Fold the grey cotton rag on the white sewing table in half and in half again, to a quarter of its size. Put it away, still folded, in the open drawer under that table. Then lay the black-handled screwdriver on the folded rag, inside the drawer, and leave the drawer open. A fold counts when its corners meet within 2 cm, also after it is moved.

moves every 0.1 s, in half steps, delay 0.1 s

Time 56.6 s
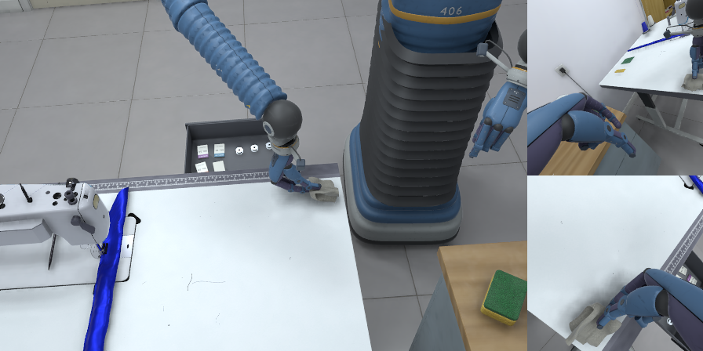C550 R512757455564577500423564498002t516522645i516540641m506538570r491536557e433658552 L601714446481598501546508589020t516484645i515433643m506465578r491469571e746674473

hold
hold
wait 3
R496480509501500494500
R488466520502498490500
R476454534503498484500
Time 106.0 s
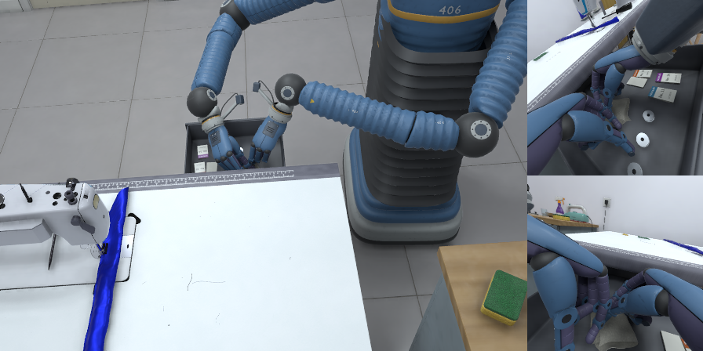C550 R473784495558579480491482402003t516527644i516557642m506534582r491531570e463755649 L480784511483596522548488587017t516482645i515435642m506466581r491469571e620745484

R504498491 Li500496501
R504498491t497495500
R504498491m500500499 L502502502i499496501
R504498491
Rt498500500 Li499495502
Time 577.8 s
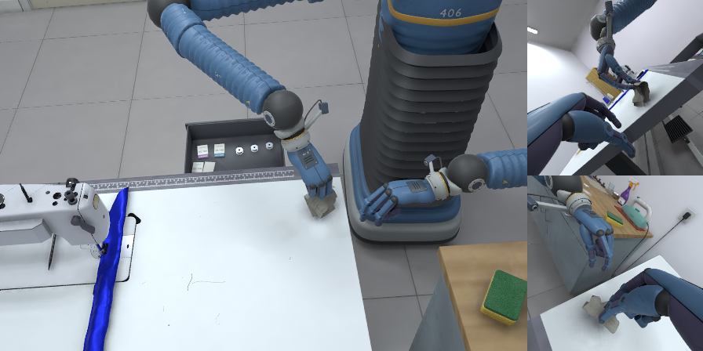C550 R518747445512599511541505409000t517530644i518545643m506537568r491535558e428689559 L548757430442580483579560515020t515484644i515433642m506465581r491468570e715739470

R490484490505534493500 L495512495503498505500
R492484490505532493500 L495512495503500505500
R494484491503530492500 L495510495
R493486493503524494500 L495508495502500502500
R496490497503518496500 L496506497502500502500
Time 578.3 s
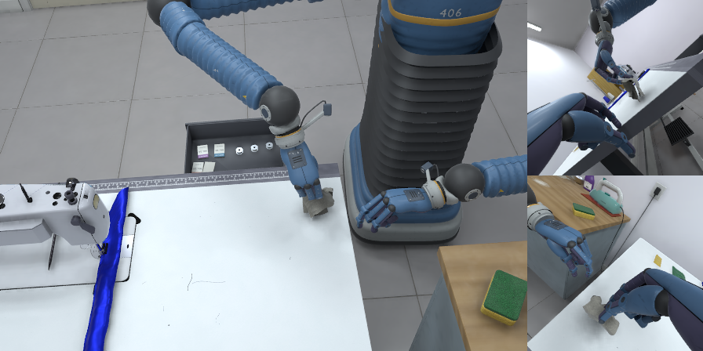C550 R515743442523597510513508401000t517530644i518545643m506537568r491535558e428688560 L546761428440579485577561517020t515484644i515433642m506465581r491468570e714741470

R498492498502512498500 L498502500
hold
R502496502500500500500
hold
hold
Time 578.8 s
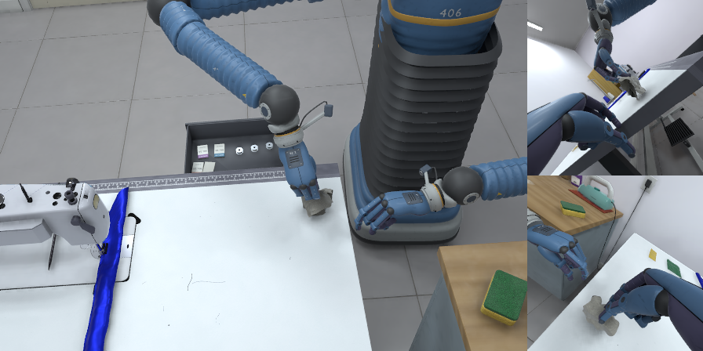C550 R514743441525596510507509401000t517530644i518545643m506537568r491535558e428688560 L545762428440578485576562518020t515484644i515433642m506465581r491468570e713742470

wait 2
R504494501500496500500e501494494
R504492499500490500500
R505488497498482500500
R504488499500478500500
R505486497500476500500
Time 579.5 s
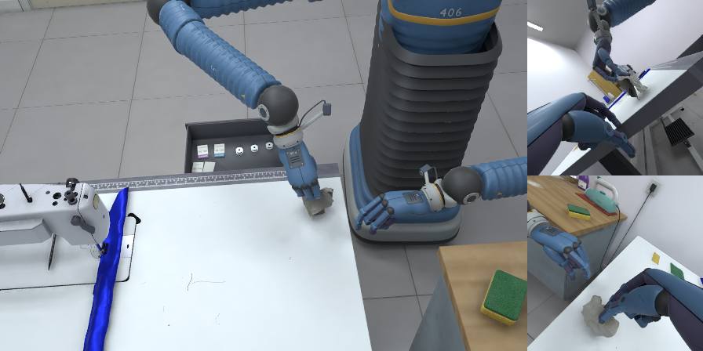C550 R515742441524596512514509401000t517530644i518545643m506537568r491535558e428687559 L545762428440578485576562518020t515484644i515433642m506465581r491468570e713741470

R505484497500474500500
R505486497500474500500
R504486499500476500500
R506488499500480500500
R504490499500488500500
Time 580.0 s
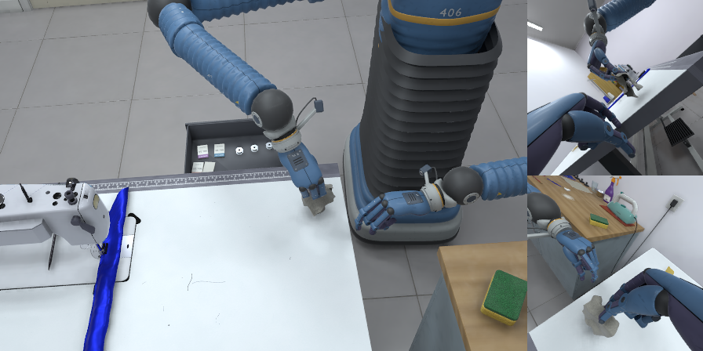C550 R516739440521596517536509407000t517530644i518546643m506537568r491535558e429687556 L545762427440579485576562518020t515484644i515433642m506465581r491468570e713741470

R504494501500494500500
hold
R502496502
hold
hold
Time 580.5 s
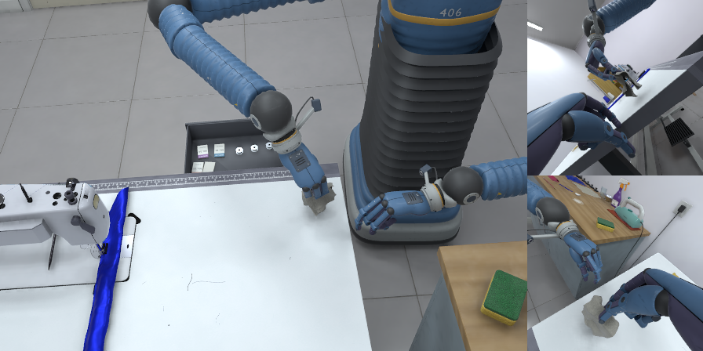C550 R516738440520596519542509410000t517530644i518546643m506537568r491535558e429688554 L545762428440578485576562518020t515484644i515433642m506465581r491468570e713741470

hold
hold
hold
hold
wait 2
R500496500500508502500 L505494507502496500500
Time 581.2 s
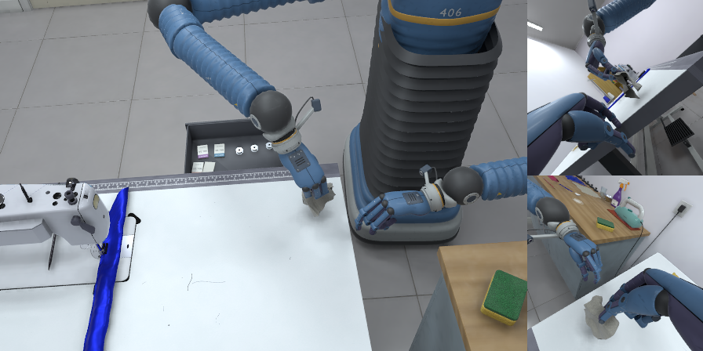C550 R516739440520596519542509410000t517530644i518546643m506537568r491535558e429688554 L545762427440578485576562518020t515484644i515433642m506465581r491468570e713741470

R500494500499518504500 L510492512502494500500
R500494500499530506500 L518490522500492500500
R498492498499540508500 L524484527500488500500
R499492496499546508500 L529484532500484500500
R501492494496550509500e502492490 L530482534500482500500
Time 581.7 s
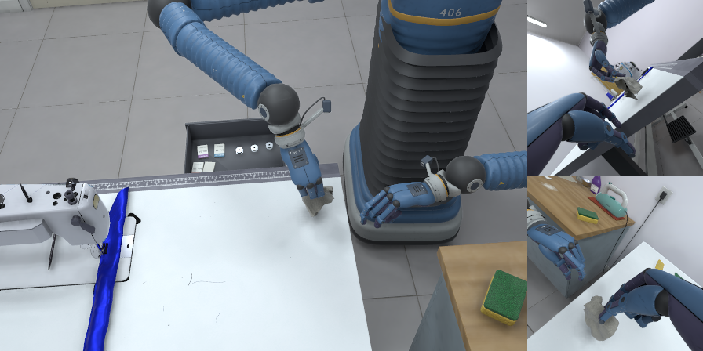C550 R515738439520597513518510402000t517530644i518546643m506537568r491535558e429687555 L549760432441579481575562524020t515484644i515433642m506465581r491468570e715751476

R501494496498550510500 L532482536500482500500
R501492496498550510500 L532482538500482500500
R503494496498550510500m501500498 L528484538500480500500
R505494497498550510500 L520488536500480500500
R505496497500550510500 L510492532500476498500
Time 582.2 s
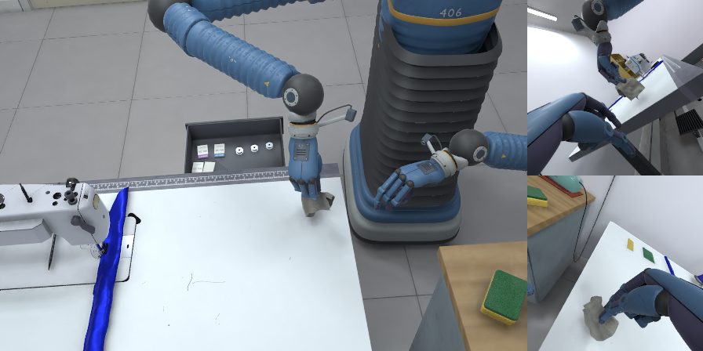C550 R515737437515599503471507405000t517530644i518546643m507537568r491535558e430686551 L557757440445579472570561537020t515484644i515433642m506465581r491468570e716769489

R505496495500550510500e518494446 L503492527500474498500
R509494494504548511500 L499494526502472498500e451552538
R512494492508548512500 L499496526502472498500
R516494493510550510500 L499494526500472498500
R517498495511550508500 L499500528501472496500
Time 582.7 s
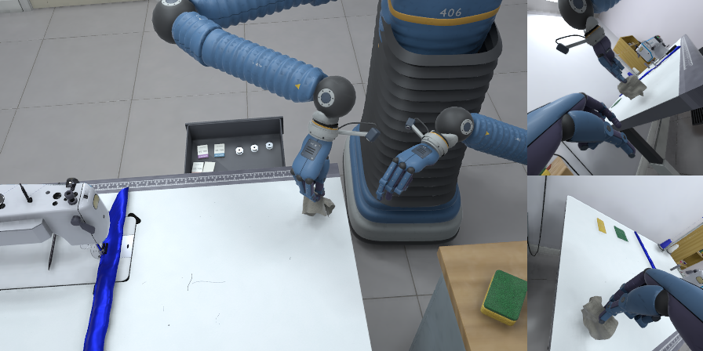C550 R516737434507600501431506428000t517530644i518546643m507537568r491535558e435684537 L558756447455580461559560554020t515484644i515433642m506465581r491468570e705783500

R519496493510548510500 L497496528501472496500
R519498493510548510500 L495494528500472498500
R523500494511550508500e543480429 L495496526500474498500
R523498496511548508500e544456435 L498496524500476498500
R521494494510546510500e545446439 L498496520500480498500
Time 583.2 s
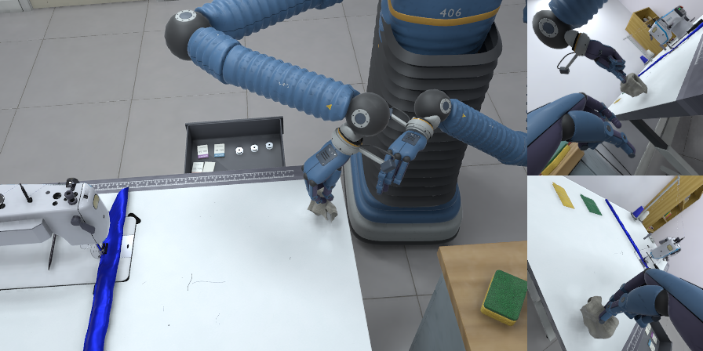C550 R520737433502600507406505466000t517530644i518546643m507537568r491535558e445682517 L558756453467582452545558568020t515484644i515433642m506465581r491468570e690793510

R519496495508542510500e546444445 L499496518500484498500
R515498497507534505500e538450460 L500498512500488498500
R509494497504522503500e527458474 L501496508500492500500
R504494501502510502500e515478486 Le496498499
hold
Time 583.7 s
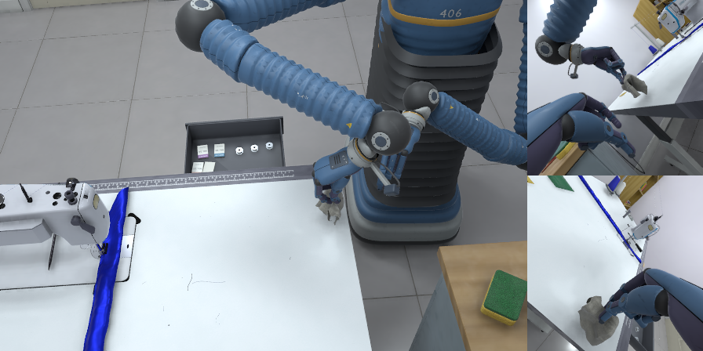C550 R523737432500599513400500496000t517530644i518546643m507537568r491535558e455668506 L558756456473582449537557573020t515484644i515433642m506465581r491468570e681797514

hold
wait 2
L502496502
hold
R504494503
hold
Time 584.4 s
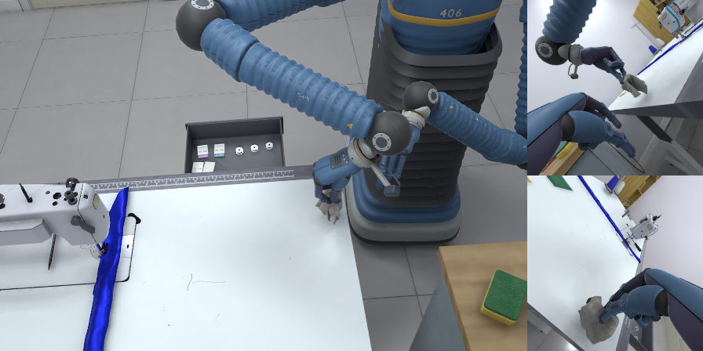C550 R523737432500599513400500496000t517530644i518546643m507537568r491535558e456667505 L558756456474582449537557573020t515484644i515433642m506465581r491468570e681797514

R502496502
hold
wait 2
R512500502e505498493
R520506502498502500500e512492490
R524508502496502499500e515488486
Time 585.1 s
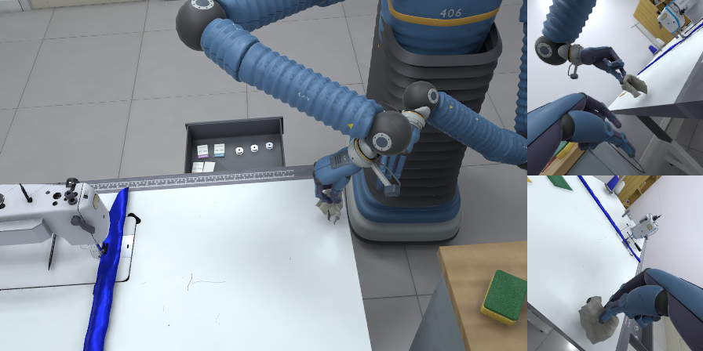C550 R524738432500599513400500496000t517530644i518546643m507537568r491535558e456667505 L558756456474582449537557573020t515484644i515433642m506465581r491468570e681797514

R524510502496500501500e515486486
R524510502494500501500e519478485
R526512503e521468485
R526514503494500499500e523466486
R526514503494500499500e523470486
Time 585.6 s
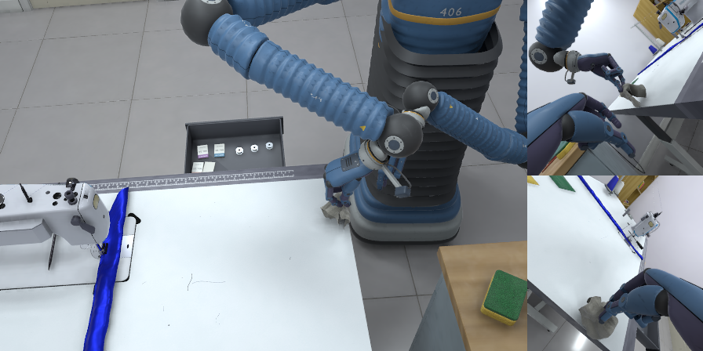C550 R530741432500600509400500497000t517530644i518546643m507537568r491535558e461660502 L558756456473582449537557573020t515484644i515433642m506465581r491468570e682796514

R524512502494500499500e517486487
R522518504494500499500e513504486
R518518503494500499500e506514489
R517520505494500499500e504516491
R515520505494500497500
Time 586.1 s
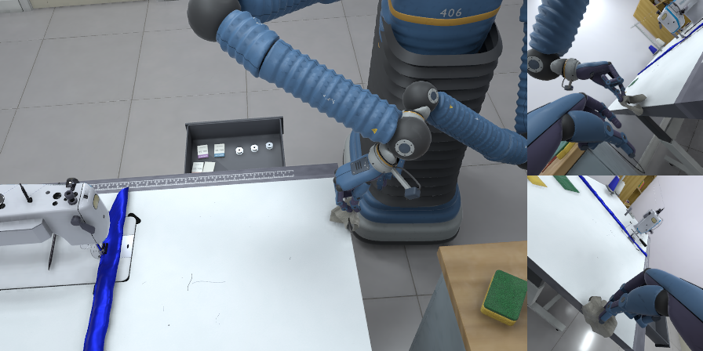C550 R535747432501600504400501497000t517530644i518546643m507537568r491535558e465657499 L558756456474582449537557573020t515484644i515433642m506465581r491468570e681797514

R513524506494500497500
R508522503494500499500
R504522503496500499500
R502520502
R500518502498500500500
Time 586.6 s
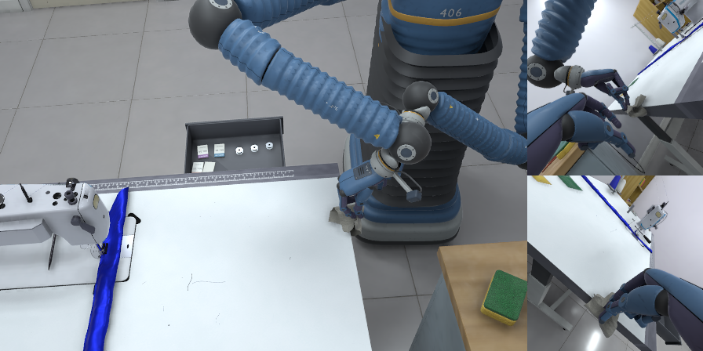C550 R538754432502600499400502497000t517530644i518546643m507537568r491535558e465661497 L558756456473582449537557573020t515484644i515433642m506465581r491468570e681797514

hold
R502500502498500500500
hold
hold
R492496501
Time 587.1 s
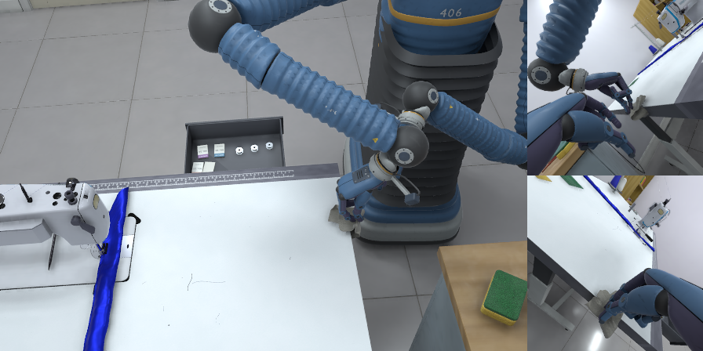C550 R538757432503600498400503497000t517530644i518546643m507537568r491535558e464662497 L558756456473582449537557573020t515484644i515433642m506465581r491468570e681797514

R484496501
R479496502e490502510
R479496502e488500512
R480496500e488502512
R480496500e490502510
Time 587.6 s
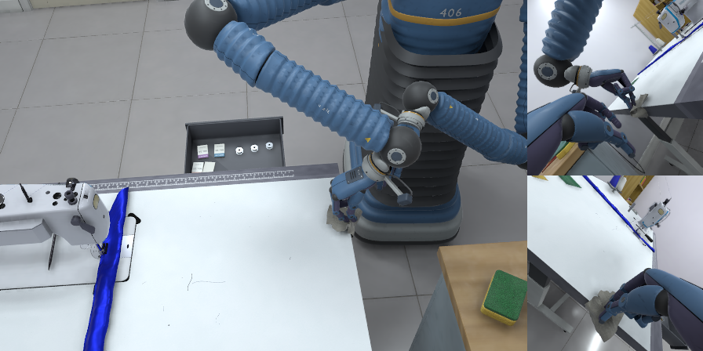C550 R534757432503600498400503497000t517530644i518546643m507537568r491535558e462662500 L558756456474582449537557573020t515484644i515433642m506465581r491468570e682796514

R477500502
R478492500
R477496502
R480496500
R480494500
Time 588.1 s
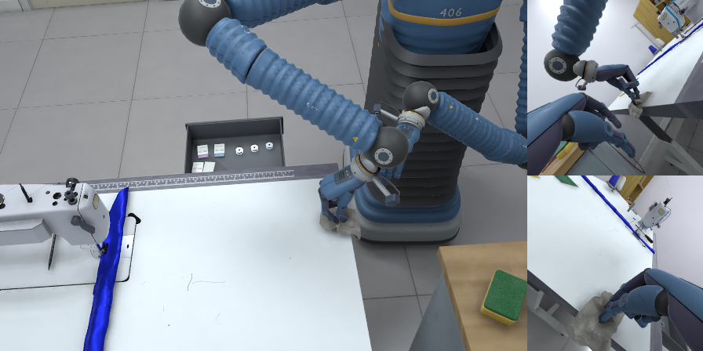C550 R527757432503600498400503497000t517530644i518546643m507537568r491535558e458663504 L558756456473582449537557573020t515484644i515433642m506465581r491468570e681796514

R482494501
R490496500
hold
R502496502
hold
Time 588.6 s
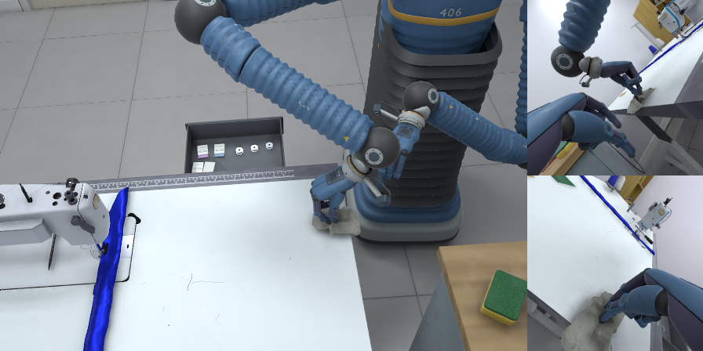C550 R523756432503600498400503497000t517530644i518546643m507537568r491535558e456663506 L558756456473582449537557573020t515484644i515433642m506465581r491468570e682796514

R500496502 L500496500
R494496501 L497496495500506498500
R486496501 L494494489502512498500
R480496500e492498511 L489492480504522499500
R480498500 L485490473504530499500
R480498500 L484490467504534499500
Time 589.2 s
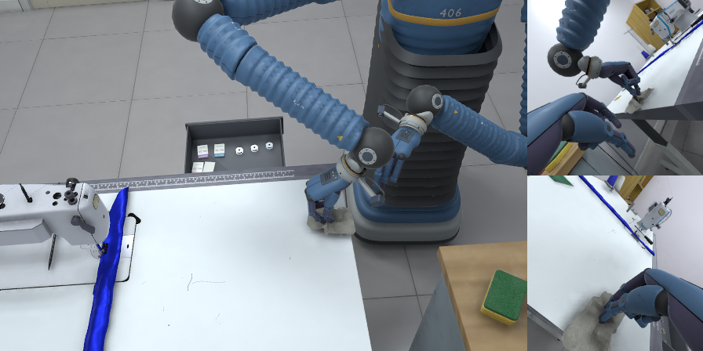C550 R520757432503600498400503497000t517530644i518546643m507537568r491535558e454663508 L555756453469583454546555569020t515484644i515433642m506465581r491468570e683794510

R480494500 L482488464506534499500
R479496502 L482488466506536499500e537442442
R479496502 L480488466506538499500
R480496500 L480488464506538499500
R480498500 L478490464506536499500
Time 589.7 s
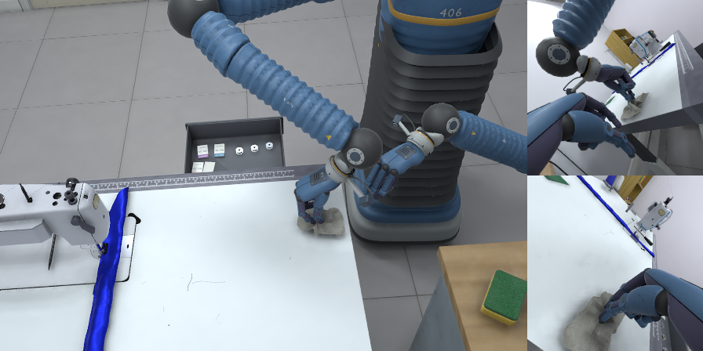C550 R514756432503600498400503497000t517530644i518546643m507537568r491535558e451663512 L549754444459586470568551553020t515484644i515433642m506465581r491468570e692781494

R480496500 L478488464506536499500
R479496502 L480488464506536499500
R479496502 L482488464506534499500
R479496502 L481490468506532499500
R482496501 L486490475504524501500
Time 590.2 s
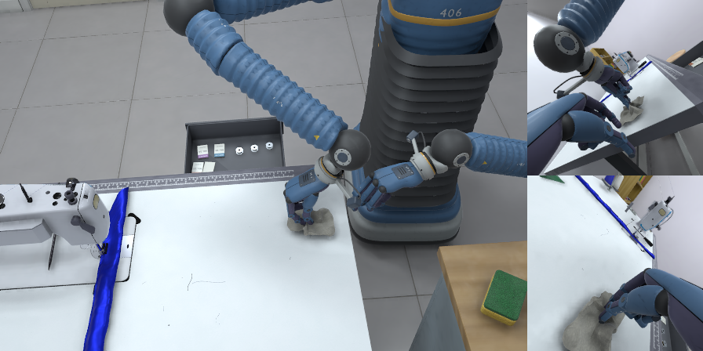C550 R508757432503600498400503497000t517530644i518546643m507537568r491535558e448664516 L543752435454588489582547532020t515484644i515433642m506465581r491468570e697763479

R484496501 L493492484504516501500
R489496502 L497496495502508500500
L500496500
hold
hold
Rt499513499i500488494m500500499r499500501 Lt499497500i499503500
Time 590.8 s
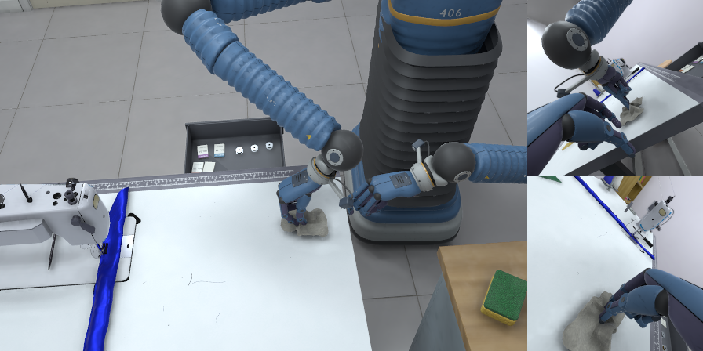C550 R505757432503600498400503497000t517530644i518546643m507537568r491535558e447665519 L541751432453588496585546524020t515484644i515433642m506465581r491468570e696756474

Rt499505500i499499497m500500502r500498505 Lt499495500i499504500
Rt499495500i499512499m500498509r500498506 Lt499499500i500501500
Rt499490500i499515499m500498511r501496509 Lt500495500i501504499m501500498r500500498
Rt498489500i498514500r500498508 Lt499499500i500502500m501501500r501500500
Rt498494500i499506501m500500506r500499506 Lt499498500i500502500
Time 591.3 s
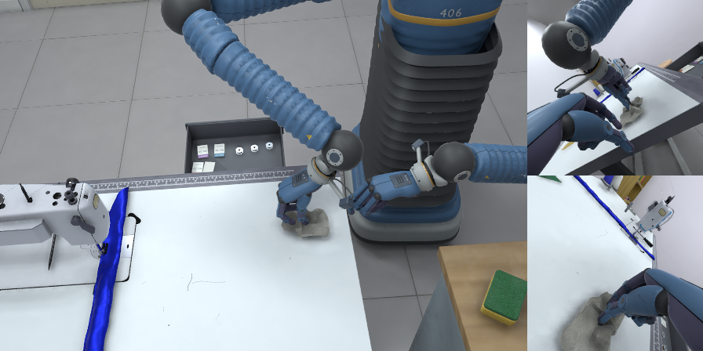C550 R504757432503600498400503497007t517524644i516559642m506534576r492531566e447665519 L541751432453588496585546524014t516480645i515437642m506465580r491468569e696756474

Rt498498500m500500503 Lt499496500i500503499m500501497r500500498
Rm500500503 Lt499499500i500501500m500500501r499500500
Lt499497499i500503499m500500499r500500499
Lt499501499i500499501m500500502r500500502
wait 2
R502488502 L500494500502498500500
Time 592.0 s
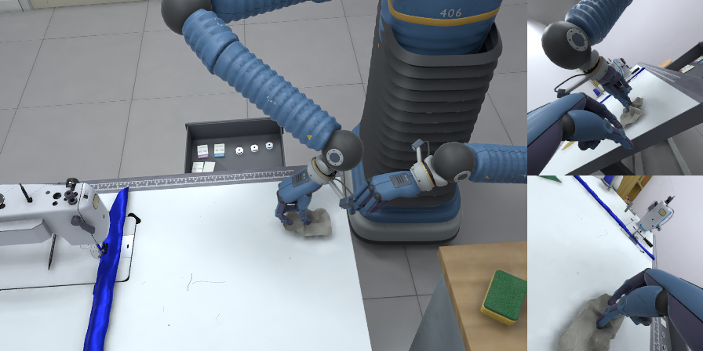C550 R505757431503600498400503497012t516521645i515562643m506534578r491531571e447665519 L541751432453588496585546524011t517477644i515438642m506465581r491468570e696756474

R502472502e502490500 L498492500504494499500
R500460500e502486502 L494490497507486497500
R498456500500498500500e499486506 L491488494511480496500
R494464499498490500500 L489486494515474497500
R492474499492476497500 L487482492519468495500
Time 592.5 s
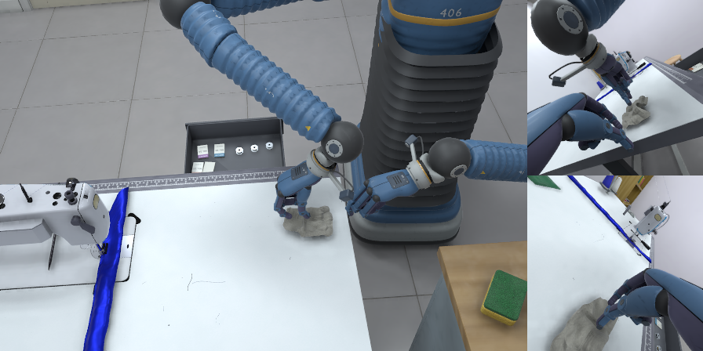C550 R504749431503600498400503496012t516521645i515562643m506534578r491531571e446662520 L539750431455589497583542537011t517477644i515438642m506465581r491468571e693756474

R490484500489462496500 L485482491519466493500
R484484501487454496500 L483482491519466493500
R482484499485450493500e461520572 L483482491519466493500e449494491
R480486498483448493500e462524578 L484486489519464493500e449492491
R480488496483448493500m500501503 L484488489519464495500t499503499
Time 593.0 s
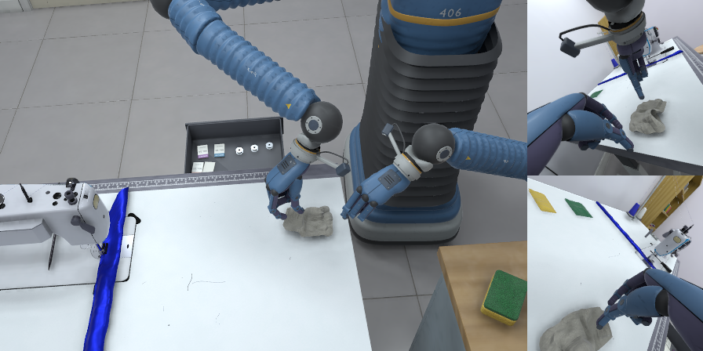C550 R500746430510599490409505458012t516521645i515562643m506534578r491531571e438665535 L535746429461592501568528568011t517477644i515438642m506465581r491468571e681757473

R480490496485448493500t499499499 L483488493517464497500
R480492496485448491500 L483492495516464499500
R480496496488448490500t499499499 L483494495514462502500
R481498494490448488500e483526558 L483496495513462504500
R483500493494448487500 L482498497514462502500t499503498m500501501e464484496
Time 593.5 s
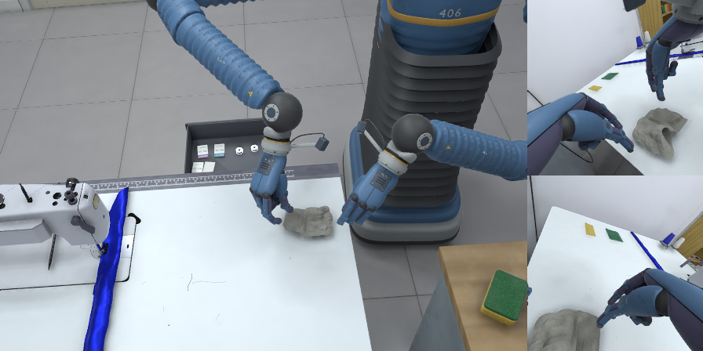C550 R495745428523596486440503420010t516523644i515562643m506534580r491531571e429674555 L530745426460592503541515590011t517477644i515438642m506465581r491468571e668757474

R483498493494448487500 L480498498514462502500e478456476
R481502493495448485500 L482500497514462502500e486444467
R483502493495448485500m500500502 L482500497513466504500e483444471
R483502491494452487500 L484496497511470504500e482450476
R487498492496460489500 L488496498510476502500e481460482
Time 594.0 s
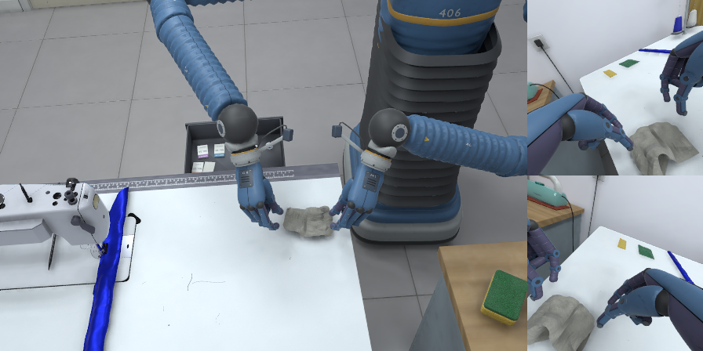C550 R491746427539592497484504401010t516523644i515562643m506534580r491531571e427678564 L524746425457590501508503600008t517475644i515438642m506465581r491468571e663748469

R493498495497472491500 L494498499508484501500e484470487
R496498499497482495500 L496496501504490501500
hold
R502496502
hold
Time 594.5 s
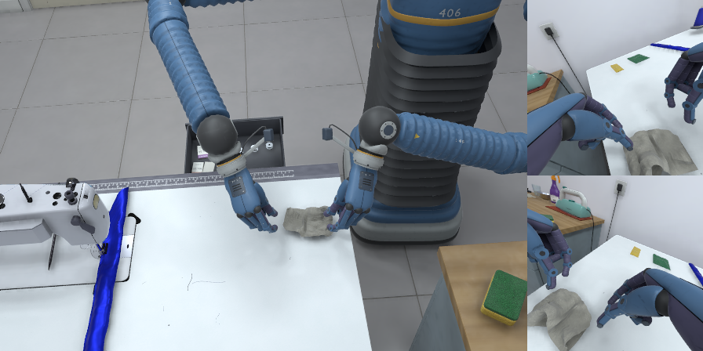C550 R489746426544590503503501400010t516523644i515562643m506534580r491531571e427678563 L522746424456590500497498600008t517475644i515438642m506465581r491468571e661741466

hold
R516506499500504500500t499497498 L497508493e502480490
R531516495500506500500 L494520487498500500500e507466483
R542524493498508500500 L493528482e502476490
R544526494498508500500m500500502e505504474 L492530486498500500500e497484493
R531524497498508500500e504514478 L494526491e499484494
